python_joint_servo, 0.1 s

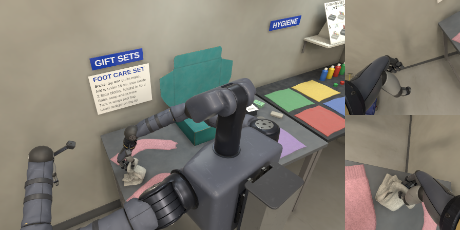R joints 86 -4 -111 59 -86 53 -169, 555 98 864, -21 -28 -94, 56 75 -35, 4, tips 16 42 122, 21 61 125, 4 61 125, -12 56 122, -28 58 109. L joints 41 74 -25 107 65 -78 29, 529 437 1069, 0 0 -100, -99 -11 0, 60, tips 15 -10 124, 21 -84 126, 4 -85 125, -13 -85 122, -28 -87 109. Torso joints 720. Base. Camera -282 430 1809, 66 -48 -58, -61 -79 -3
right.servo_j([1.495, -0.065, -1.943, 1.035, -1.506, 0.931, -2.952])
right.gripper.move(0.004)
right.move_thumb(0.016, 0.042, 0.122)
right.move_index(0.021, 0.061, 0.125)
right.move_middle(0.004, 0.061, 0.125)
right.move_ring(-0.012, 0.056, 0.122)
right.move_little(-0.028, 0.058, 0.109)
left.servo_j([0.723, 1.294, -0.429, 1.860, 1.129, -1.359, 0.511])
left.gripper.move(0.060)
left.move_thumb(0.015, -0.010, 0.124)
left.move_index(0.021, -0.084, 0.126)
left.move_middle(0.004, -0.085, 0.125)
left.move_ring(-0.013, -0.085, 0.122)
left.move_little(-0.028, -0.087, 0.109)
torso.move(0.720)
base.move(0.000, 0.000, 0.000)

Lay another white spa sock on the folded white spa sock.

right.servo_j([1.455, -0.077, -1.896, 0.990, -1.545, 0.968, -2.958])
right.gripper.move(0.000)
right.move_thumb(0.017, 0.054, 0.117)
right.move_index(0.020, 0.052, 0.122)
right.move_middle(0.004, 0.057, 0.123)
right.move_ring(-0.012, 0.057, 0.121)
right.move_little(-0.027, 0.058, 0.109)
left.servo_j([0.718, 1.295, -0.430, 1.860, 1.128, -1.354, 0.512])
left.move_thumb(0.015, -0.009, 0.124)
torso.move(0.721)
